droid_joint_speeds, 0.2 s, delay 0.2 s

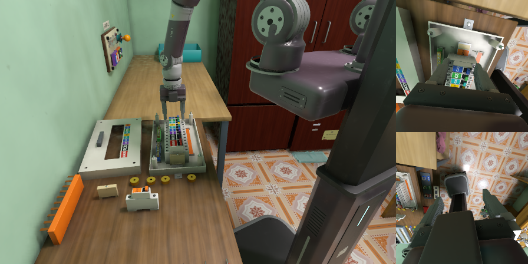R joints -8 14 -1 120 0 47 8, 388 -144 370, 0 0 -100, 0 -100 0, 94. L joints 23 32 59 70 0 20 136, 397 330 80, -1 -1 -100, -35 -94 1, 58. Torso joints 828. Base. Camera -372 630 502, 75 -40 -52, -46 -89 2

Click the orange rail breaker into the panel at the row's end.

[0.00, 0.00, -0.01, -0.01, 0.00, 0.02, 0.00, 0.00, 0.43, -0.55, 0.14, 0.43, -0.01, -0.02, -0.42, 0.28, -0.006, 0.000, 0.000, 0.00]
